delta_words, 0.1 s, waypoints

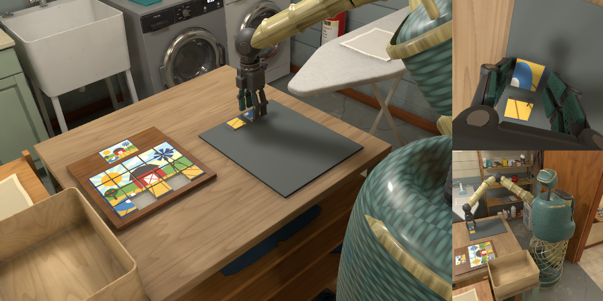R 26 754 1243, 0 100 0, 59 0 -81, 62. Base. Camera 794, -5 59 80, 100 8 0

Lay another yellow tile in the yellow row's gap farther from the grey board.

R down 9 B500500500
